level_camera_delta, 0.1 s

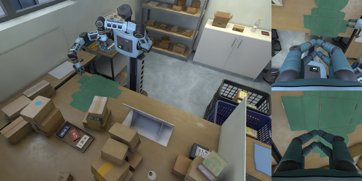R -535 1040 1243, 24 96 -13, 85 -27 -45, 0, tips 19 -5 130, 19 8 130, -19 7 130, -19 -7 130. L -255 700 1182, 0 100 0, -93 0 37, 0, tips 19 5 131, 19 -8 131, -19 -7 130, -19 7 130. Base. Camera 1186, 2 72 70, 100 -3 0

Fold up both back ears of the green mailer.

R500500500t500503499i500495498m500496499r500504499 L499501501501499501500t500498499i500504498m500503499r500497499 B500500500
